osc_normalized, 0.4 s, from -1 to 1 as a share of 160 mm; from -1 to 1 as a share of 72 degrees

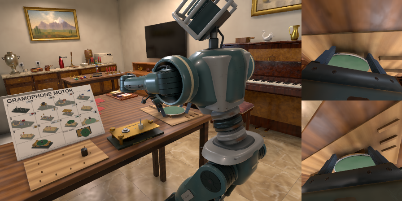R 414 -243 825, 14 31 -94, -90 43 1, 95. L 482 -98 825, -14 -30 -94, 91 -42 0, 96. Base. Camera -441 705 1272, 76 -59 -28, -63 -78 -6

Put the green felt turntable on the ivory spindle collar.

[0.010, 0.011, 0.001, 0.000, 0.000, 0.000, -0.73, -0.003, -0.009, 0.003, 0.000, 0.000, 0.000, -0.75, 0.000, 0.000, 0.000]
